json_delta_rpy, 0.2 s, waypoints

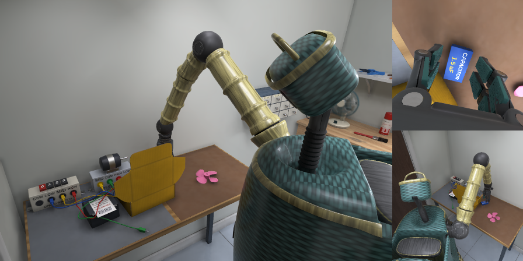R 663 -483 66, 1 0 -100, -95 -32 -1, 60. Base. Camera 142 582 820, 29 -86 -42, -94 -33 3

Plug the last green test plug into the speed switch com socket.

{"arm": {"position": {"x": -0.6, "y": 0.7, "z": -6.5}, "rotation": {"roll": 0.0, "pitch": -0.4, "yaw": 0.0}}, "base": {"forward": 0.1, "left": 0.0, "turn_left": 0.0}}
